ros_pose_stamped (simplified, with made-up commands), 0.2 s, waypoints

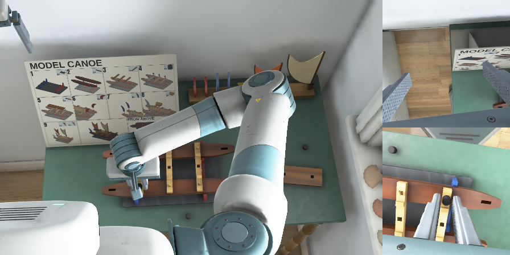R 388 -74 106, 0 0 -100, 10 100 0, 22. L 711 218 359, 0 0 -100, 0 -100 0, 128. Base. Camera -23 -158 1362, 41 -6 -91, -15 -99 0
right_pose: {position: {x: 0.3877, y: -0.0743, z: 0.1063}, orientation: {x: 0.049, y: 0.999, z: 0.001, w: 0.002}}
right_gripper: {position: 0.0219}
left_pose: {position: {x: 0.7113, y: 0.2179, z: 0.3591}, orientation: {x: 1.000, y: 0.000, z: -0.001, w: 0.000}}
left_gripper: {position: 0.1280}
base: {forward: 0.0000, left: 0.0000, turn_left: 0.000}

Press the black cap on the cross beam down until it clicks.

right_pose: {position: {x: 0.3878, y: -0.0805, z: 0.1145}, orientation: {x: 0.050, y: 0.999, z: 0.001, w: 0.001}}
left_pose: {position: {x: 0.7113, y: 0.2182, z: 0.3590}, orientation: {x: 1.000, y: 0.000, z: -0.001, w: 0.000}}
